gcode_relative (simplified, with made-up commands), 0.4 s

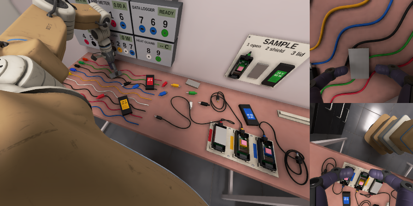R 290 -234 206, 0 0 -100, -64 77 0, 27, tips 0 -22 130, 0 21 130. L 347 639 24, 0 -1 -100, 26 96 -1, 49, tips 0 33 131, 0 -32 131. Base. Head 42 54. Camera 71 51 526, 43 39 -81, 67 -74 0

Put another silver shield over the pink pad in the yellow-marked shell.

T1 G91 G1 X0.0 Y0.0 Z0.0 A0.0 B0.0 C0.0 S26.8
T2 G91 G1 X0.5 Y-1.2 Z0.5 A0.0 B0.0 C0.0 S49.1
